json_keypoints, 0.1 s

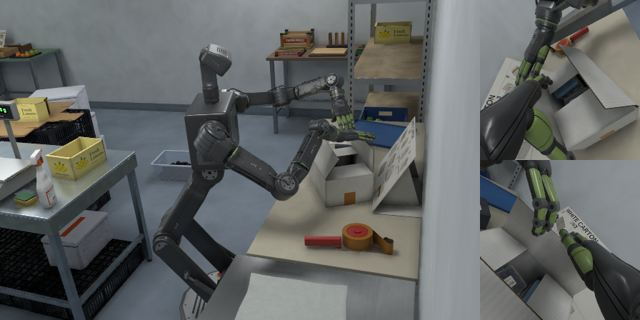R 581 55 1001, 29 16 -94, 83 45 33, 30, tips 55 104 75, 27 144 97, 4 154 102, -18 145 98, -39 120 89. L 538 213 1036, -1 0 -100, -20 98 0, 96, tips 15 37 106, 21 -129 107, 4 -130 108, -13 -131 104, -31 -125 83. Base. Camera 371 -1768 1845, -13 90 -42, 99 10 -9
{"right": {"points": [546.1, 35.7, 1114.0, 560.5, 44.2, 992.6, 601.8, 66.8, 1009.3], "thumb": [55.4, 103.7, 74.9], "index": [26.7, 143.6, 96.8], "middle": [3.8, 153.9, 101.7], "ring": [-17.6, 145.0, 97.6], "little": [-39.3, 120.2, 88.8]}, "left": {"points": [538.8, 212.7, 1155.7, 525.8, 269.9, 1036.0, 549.3, 156.3, 1035.4], "thumb": [15.4, 36.5, 106.3], "index": [21.2, -129.4, 107.0], "middle": [3.9, -129.8, 108.3], "ring": [-12.8, -131.1, 103.9], "little": [-30.7, -125.3, 83.0]}, "base": [0.0, 0.0, 0.000]}

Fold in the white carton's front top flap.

{"right": {"points": [552.3, 37.4, 1096.0, 568.3, 45.8, 974.8, 609.8, 67.3, 992.0], "thumb": [55.4, 103.8, 74.8], "index": [26.8, 143.3, 96.3], "middle": [3.8, 154.3, 100.9], "ring": [-17.6, 145.3, 97.0], "little": [-39.5, 121.0, 87.9]}, "left": {"points": [538.6, 212.5, 1155.7, 525.7, 269.7, 1036.1, 549.2, 156.1, 1035.4], "thumb": [15.4, 36.7, 106.2], "index": [21.2, -129.8, 107.5], "middle": [4.0, -130.0, 108.2], "little": [-30.5, -125.4, 83.0]}, "base": [0.0, 0.2, 0.000]}
